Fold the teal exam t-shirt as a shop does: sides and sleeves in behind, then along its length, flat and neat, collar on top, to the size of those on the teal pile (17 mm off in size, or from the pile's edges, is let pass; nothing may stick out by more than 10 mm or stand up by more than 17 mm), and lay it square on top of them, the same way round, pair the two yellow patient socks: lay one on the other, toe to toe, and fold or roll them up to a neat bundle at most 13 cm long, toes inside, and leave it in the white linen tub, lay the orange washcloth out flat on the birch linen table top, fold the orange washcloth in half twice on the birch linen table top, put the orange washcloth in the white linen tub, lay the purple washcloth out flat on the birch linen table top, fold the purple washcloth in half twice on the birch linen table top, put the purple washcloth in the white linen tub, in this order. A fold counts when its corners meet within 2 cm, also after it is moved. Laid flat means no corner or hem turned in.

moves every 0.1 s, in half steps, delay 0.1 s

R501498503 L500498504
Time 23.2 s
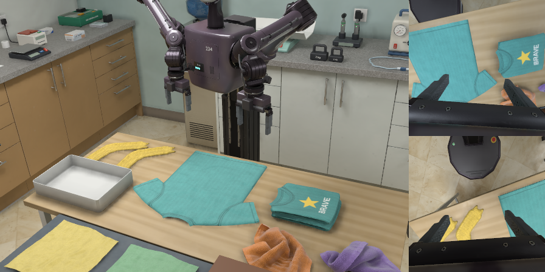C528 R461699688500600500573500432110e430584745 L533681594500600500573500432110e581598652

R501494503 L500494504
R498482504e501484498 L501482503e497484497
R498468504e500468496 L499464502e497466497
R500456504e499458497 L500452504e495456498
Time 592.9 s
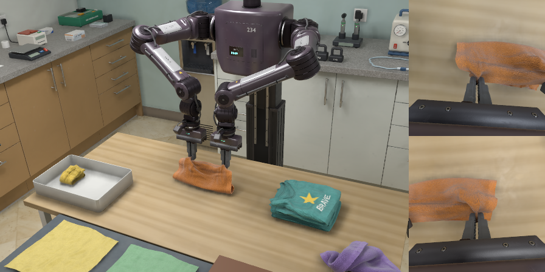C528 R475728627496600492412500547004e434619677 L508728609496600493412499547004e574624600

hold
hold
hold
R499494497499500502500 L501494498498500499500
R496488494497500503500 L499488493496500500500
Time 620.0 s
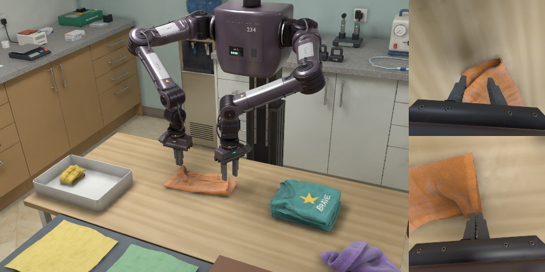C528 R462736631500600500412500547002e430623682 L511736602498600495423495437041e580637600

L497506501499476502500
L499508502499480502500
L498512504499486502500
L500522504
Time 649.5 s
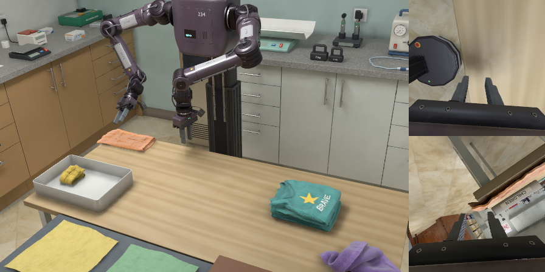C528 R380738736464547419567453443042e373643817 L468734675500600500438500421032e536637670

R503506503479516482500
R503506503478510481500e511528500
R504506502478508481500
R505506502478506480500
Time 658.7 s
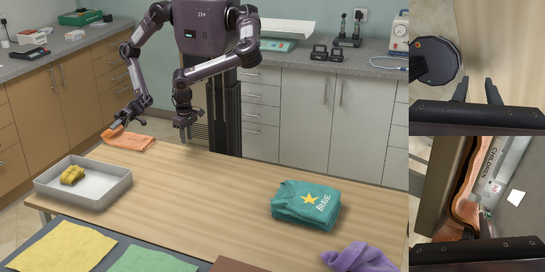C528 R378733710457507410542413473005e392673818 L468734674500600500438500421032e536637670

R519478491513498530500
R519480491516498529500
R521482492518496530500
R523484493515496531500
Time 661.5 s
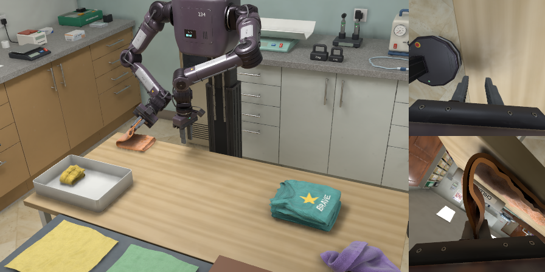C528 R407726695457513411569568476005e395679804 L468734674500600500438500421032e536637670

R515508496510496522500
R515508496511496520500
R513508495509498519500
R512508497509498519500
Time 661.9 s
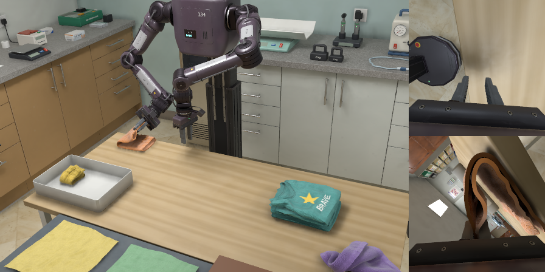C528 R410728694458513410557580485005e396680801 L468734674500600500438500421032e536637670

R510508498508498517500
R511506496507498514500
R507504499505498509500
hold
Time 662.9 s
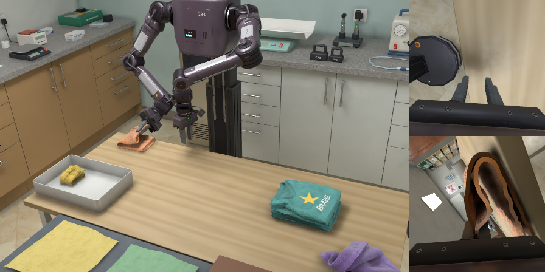C528 R412731693457514411546588492005e398682799 L468734674500600500438500421032e536637670

hold
hold
R506502501504500506500
R510506498505498513500
R513510495508498517500e517512501
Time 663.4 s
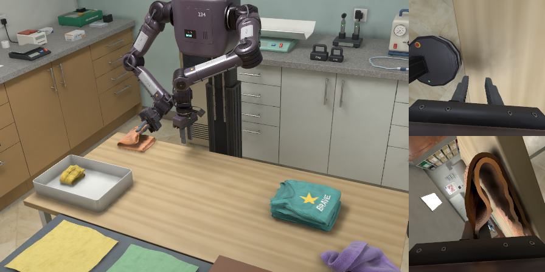C528 R412731693457514411545589493005e399682799 L468734674500600500438500421032e536637670

R514510493511498520500e520514500
R515512496512496523500
R516514494512496523500
R516516494510496522500
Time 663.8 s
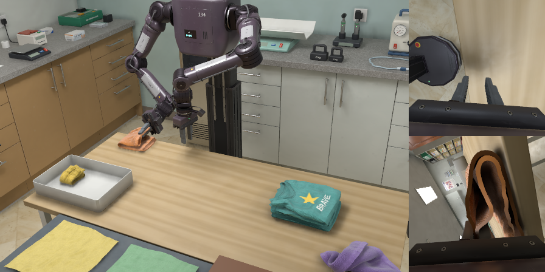C528 R415733691457515411531595500005e402684798 L468734674500600500438500421032e536637670

R513516495511496520500
R513514495511496520500
R512514497509498519500
R512512499508498517500
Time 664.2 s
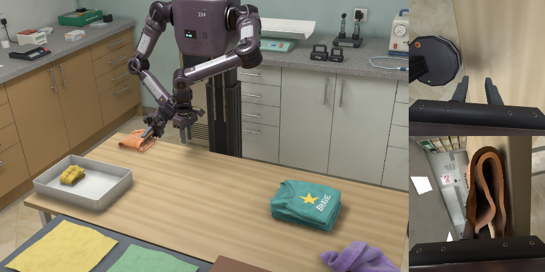C528 R418737689457515411516598509005e405686795 L468734674500600500438500421032e536637670

R509510500508498512500
R505506498
R502500501501500503500
R501498503
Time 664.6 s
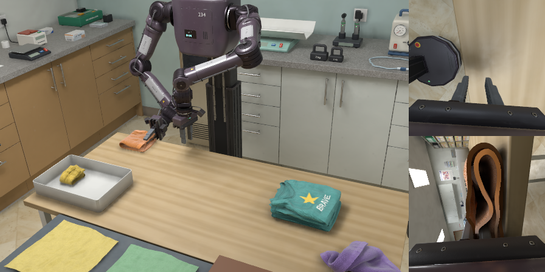C528 R420740689457516411507599514005e407687794 L468734674500600500438500421032e536637670

hold
hold
hold
R502496501500500500513
R503492499
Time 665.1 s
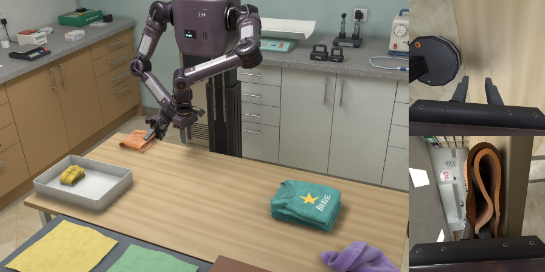C528 R420739689457516411507599514005e408687794 L468734674500600500438500421032e536637670

R503490499
R504490500
hold
hold
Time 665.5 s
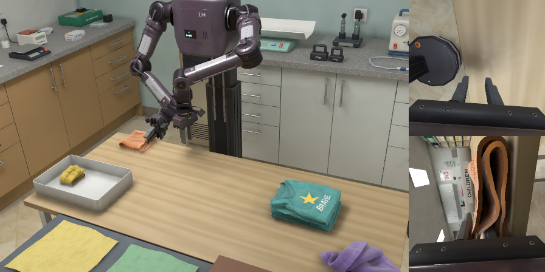C528 R421738688457516411507599514018e407687794 L468734674500600500438500421032e536637670

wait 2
R504498500
R510498498
R515498496500498500500
R518498495
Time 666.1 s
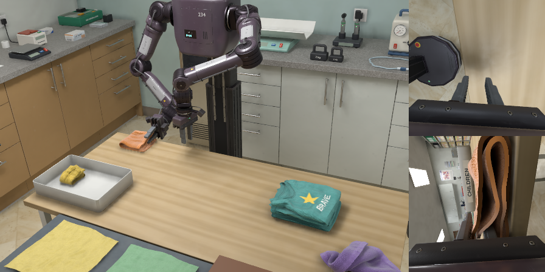C528 R422738688457516411507599514018e408687793 L468734674500600500438500421032e536637670

R518498495
R518498495
R520498494501500498500e509502484
R525496493503500499500
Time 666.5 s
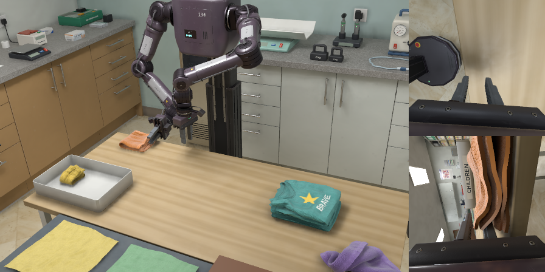C528 R426738686458516411507599514018e410688792 L468734674500600500438500421032e536637670

R523492493503500499500
R517490496505500498500
R511490500506500496500
R505488502508500497500
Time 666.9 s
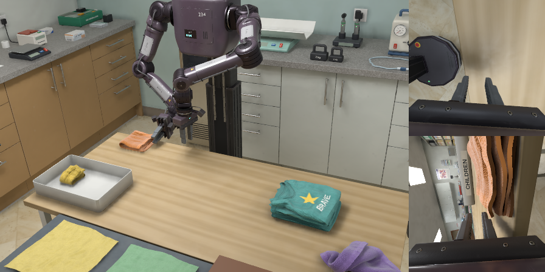C528 R430736685458520411508598518018e411689790 L468734674500600500438500421032e536637670

R503484503508500497500
R500482504508500497500
R501482503508500497500
R501480503506502496500
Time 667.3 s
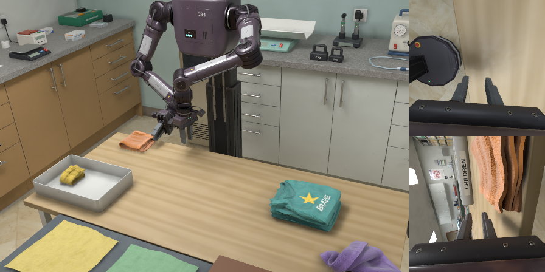C528 R430733685458526413511596524018e409688791 L468734674500600500438500421032e536637670

R501482503506502496500
R501484503
R501490503503500499500
hold
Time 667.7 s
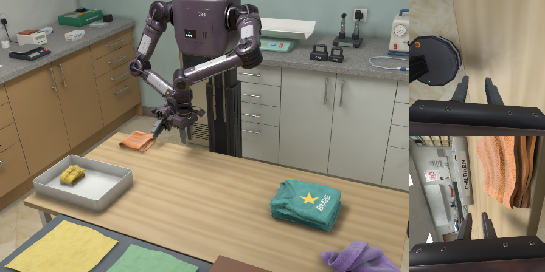C528 R430730685458530414513595527018e407687791 L468734674500600500438500421032e536637670

hold
R491498505497500501500
R483496508
R479498513495500502500
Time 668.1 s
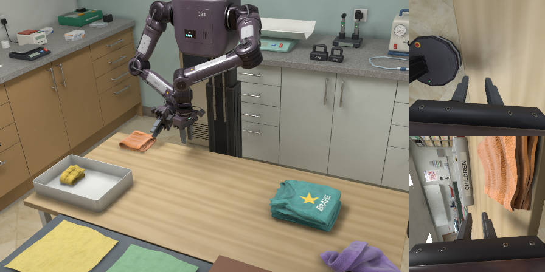C528 R429730686458530414513595527018e406686792 L468734674500600500438500421032e536637670

R479496513
R477498514495500502500
R477498512492500503500
R480502511
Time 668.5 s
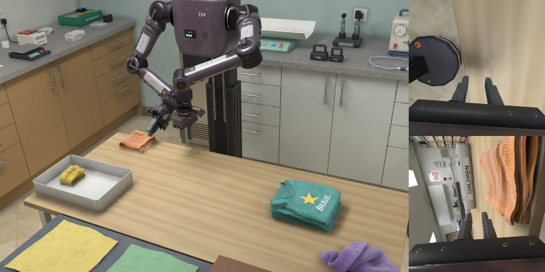C528 R424729688458526413512597523018e403685795 L468734674500600500438500421032e536637670

R483504508497500503500
R486514507495500502500
R489524506e502502495
R497526503e504502491
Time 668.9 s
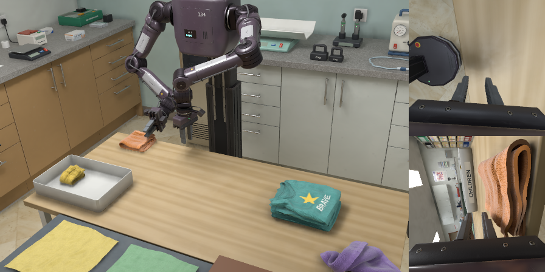C528 R420732690457522412510597520018e402684796 L468734674500600500438500421032e536637670

R499522502
R502518501
R502516501
hold
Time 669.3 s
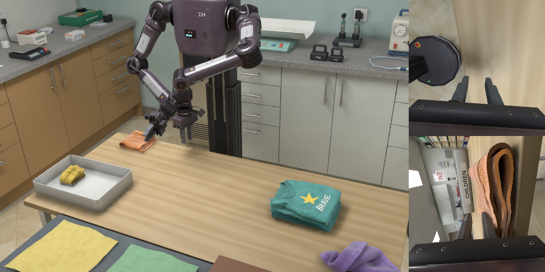C528 R420737690457522412510597520018e403685795 L468734674500600500438500421032e536637670

R501502503
hold
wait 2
R501500503497500503500
R501500503494500504500
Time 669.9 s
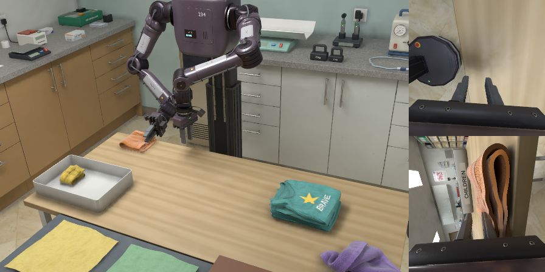C528 R420737690457522412510598519018e404685795 L468734674500600500438500421032e536637670

R502500501491500505500
R502500501491500505500e517510501
R499502502491500505500
R499502502494500504500e517508505
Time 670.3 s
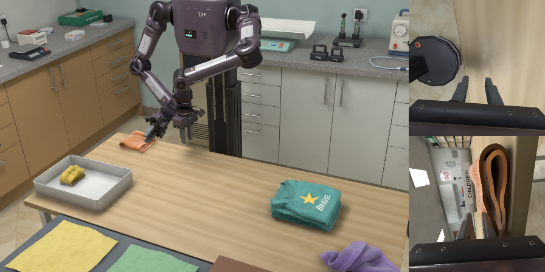C528 R420737690457515411507599513018e407687795 L468734674500600500438500421032e536637670

hold
hold
hold
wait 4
R500494500
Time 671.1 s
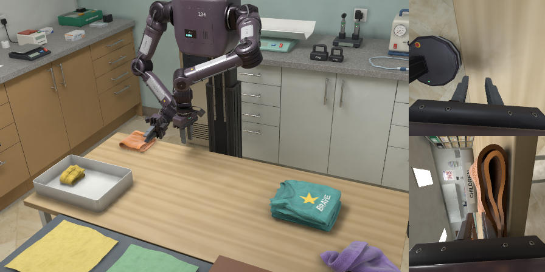C528 R420737690456512411505599511018e409688796 L468734674500600500438500421032e536637670

R500486500505500498500
R499480502508500497500
R499476502509500495500
R497476501514500493500 L501498503
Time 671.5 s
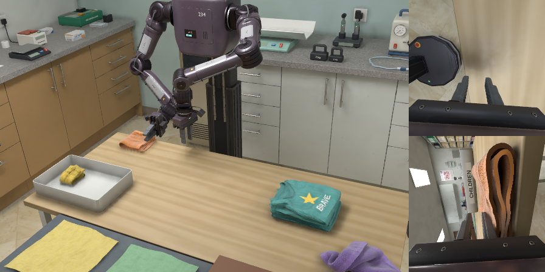C528 R420735690457516411507599515018e406687797 L468734674500600500438500421032e536637670

R497480501519500491500
R495484502519500491500
R495486502515500491500
R497492503509500495500
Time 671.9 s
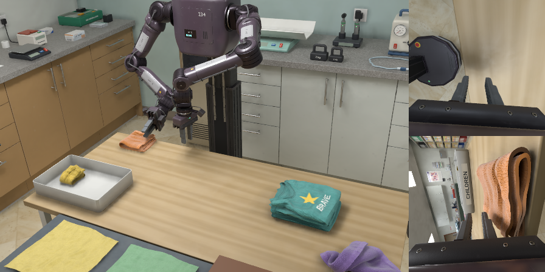C528 R419731690458530414513595527018e400683799 L468734674500600500438500421032e536637670

hold
hold
R502498501
hold
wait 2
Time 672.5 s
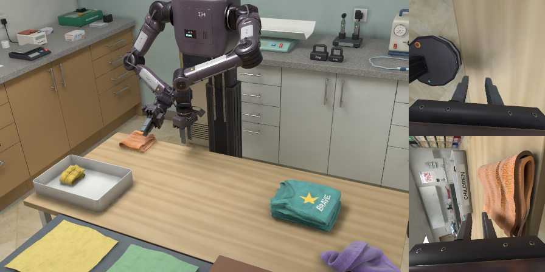C528 R418730690459534416515594531018e399682800 L468734674500600500438500421032e536637670

R492498508500502500500
R482498512
R477500514500502500500
R475500513498504499500
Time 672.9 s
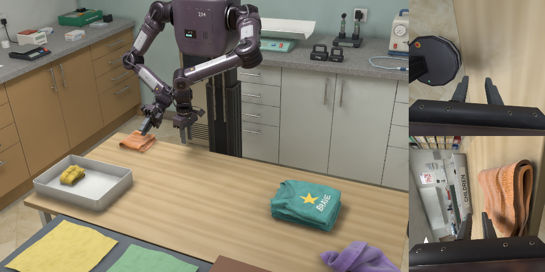C528 R416730691458534416515594531018e398681801 L468734674500600500438500421032e536637670

R477500512
R483502510500504500500
R487512510
R491520507
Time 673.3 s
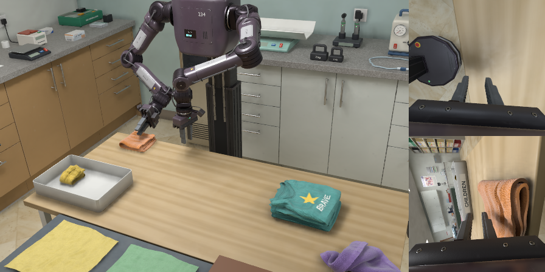C528 R411731693456534417517594530018e396680803 L468734675500600500438500421032e536637670

R494524504
R499524502
R501522503
R504518502
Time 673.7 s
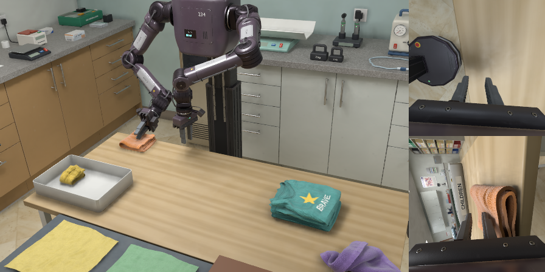C528 R410736694455534417516594530018e397680803 L468734674500600500438500421032e536637670

hold
R501502503
hold
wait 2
R505500509e495498496
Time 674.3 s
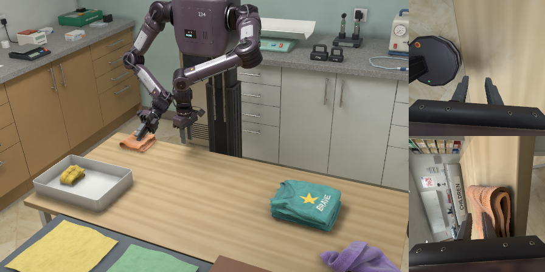C528 R410738694455534417516594530018e398681803 L468734674500600500438500421032e536637670

R510500517
R513500521
R512502523
R510502522
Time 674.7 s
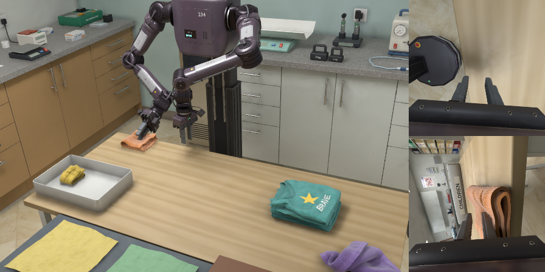C528 R411738696455534417517594530018e398681803 L468734674500600500438500421032e536637670

R511500520
R513500521
R513500521
R509500515
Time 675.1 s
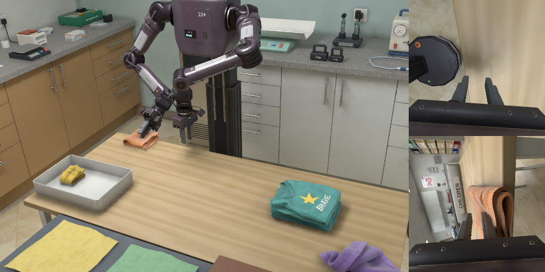C528 R413738700455534417517594530018e398681805 L468734674500600500438500421032e536637670

hold
hold
hold
hold
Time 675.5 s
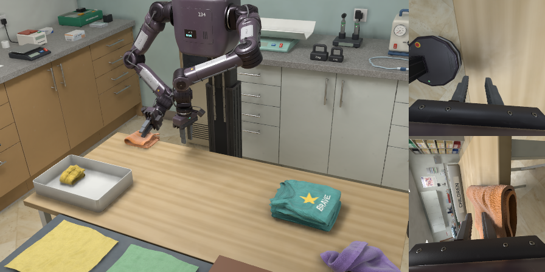C528 R414738702455534417516594530018e398681806 L468734675500600500438500421032e536637670

R501482503
R502468505
R505472509499500502500
R509486515496500505500
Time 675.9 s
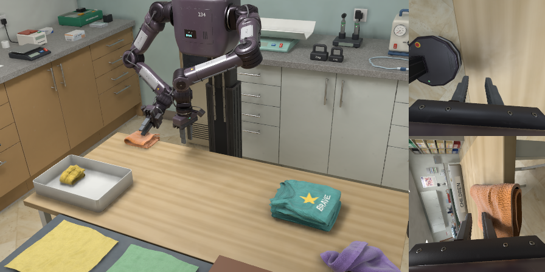C528 R414735702455534417516594530018e397680807 L468734674500600500438500421032e536637670

R517494527493498506500
R523494536492500503500e521510527
R525494542492500503500e532512538
R525498542492500503500e530510537
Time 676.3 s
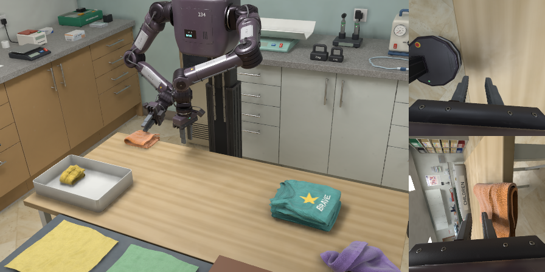C528 R417733707455530416514595526018e400681811 L468734674500600500438500421032e536637670

R517498527e519506521
R507498509499500502500
R500498500
hold
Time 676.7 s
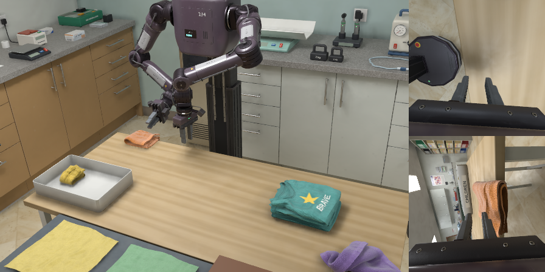C528 R421732713455526415512597523018e404682816 L468734675500600500438500421032e536637670

hold
hold
R511500514497500501540e512504512
R519502526494500504540e526508525
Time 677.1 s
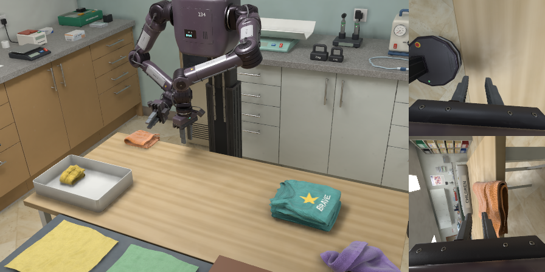C528 R421732713454526415512597523018e404682816 L468734675500600500438500421032e536637670

R523504532491500505540e536510529
R521508531489500504540e538510528
R516516522489500504540e536510518
R510522513489500504535e534512506
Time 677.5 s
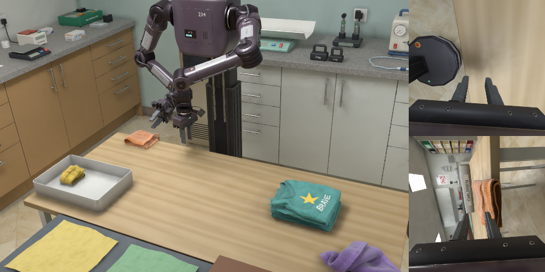C528 R425734719454520414509598518037e411684822 L468734675500600500438500421032e536637670

R505528504492500503500e536514503
R504534502494500504500e540514502
R504536502494500504500e543514501
R504530502495500502500e541512501
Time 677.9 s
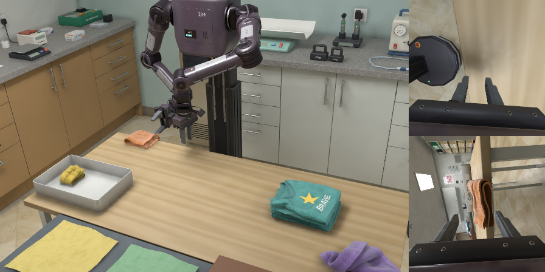C528 R426740720453513412506599511072e419687824 L468734674500600500438500421032e536637670

R503518503
hold
R500500500
hold
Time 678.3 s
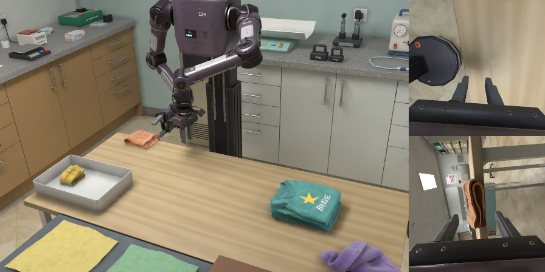C528 R427744721453510412505599509072e424688824 L468734674500600500438500421032e536637670

hold
hold
R498498495
R492498488
R489500480
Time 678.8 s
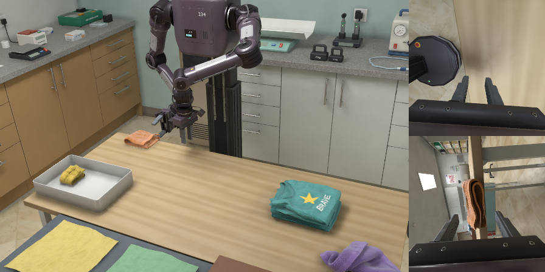C528 R426744720453510412505599509072e424689824 L468734675500600500438500421032e536637670

R488500477
R487498475
R485498474
R485498474
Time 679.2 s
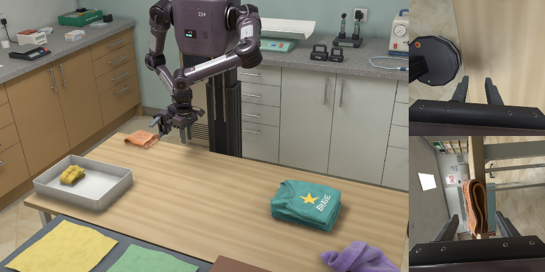C528 R423745715453510412505599509072e423689821 L468734674500600500438500421032e536637670

R486498477
R491500481
R491498485
R494498493
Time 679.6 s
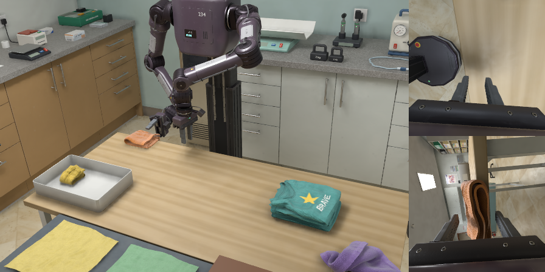C528 R420745709453510412505599509072e423690818 L468734674500600500438500421032e536637671

hold
hold
hold
R502498501502502501495
hold
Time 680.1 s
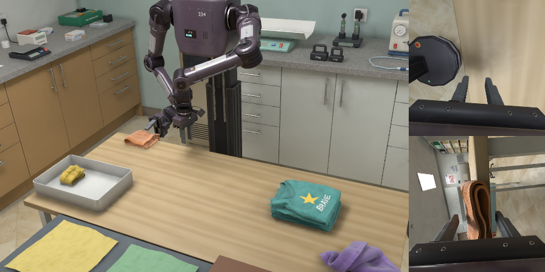C528 R420744708453511412505599509072e422690817 L468734675500600500438500421032e536637670

R502500501500500500500
R501500503
hold
R501498503500500500495
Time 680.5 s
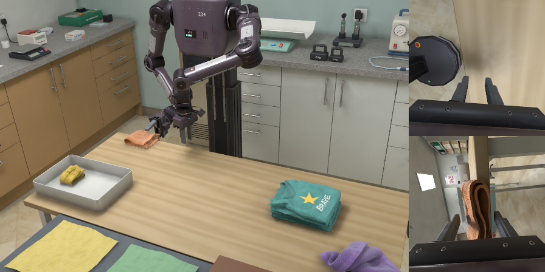C528 R420744708453511413505599510067e423690817 L468734674500600500438500421032e536637670

hold
R499498502499500502495
hold
R502500501500500500495
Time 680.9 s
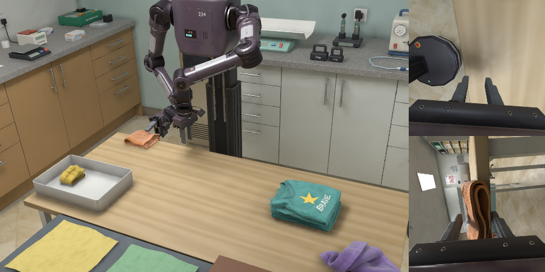C528 R420744708453510413504599509057e423690817 L468734674500600500438500421032e536637670

R502500501
R502498501500500500495
hold
R499498502498500499495
